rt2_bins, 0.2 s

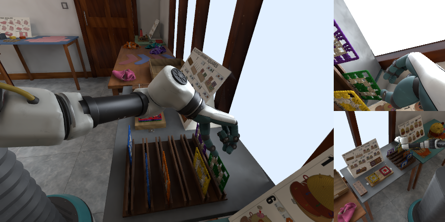R 320 -738 133, -29 -39 -88, 65 -75 12, 20, tips 15 30 124, 24 64 125, 6 64 125, -10 40 66, -21 39 59. Base. Camera -1 -700 445, 78 29 -56, 37 -93 3

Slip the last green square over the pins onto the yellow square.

0 126 125 126 130 121 113 202 128 128 128 128 128 128 128 128 128 128 128 128 128 128 128 128 128 128
